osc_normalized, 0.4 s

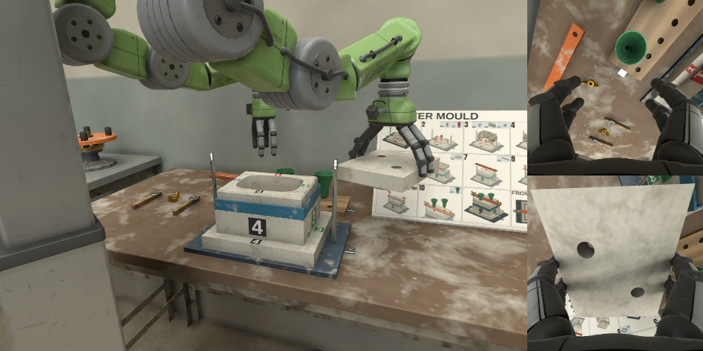R 516 -154 173, 0 -1 -100, -10 99 -1, 126, tips 18 -80 142, 18 80 142, -18 80 143, -18 -80 142. L 472 238 163, -1 0 -100, -47 -88 0, 100, tips 18 59 147, 18 -57 147, -18 -57 147, -18 57 147. Base. Camera -123 -538 371, 58 76 -29, 79 -61 -4

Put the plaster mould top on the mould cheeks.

[-0.179, 0.388, 0.397, -0.001, -0.004, -0.507, -1.00, 0.000, 0.000, 0.000, 0.000, 0.000, 0.000, 0.000, 0.000, 0.000, 0.000, 0.000, 0.000, 0.002, 0.001, -0.001, 0.000, 0.000, 0.000, -0.15, 0.000, -0.058, -0.003, 0.000, 0.087, -0.051, 0.000, 0.088, -0.042, 0.000, -0.087, -0.042, 0.000, 0.000, 0.000]
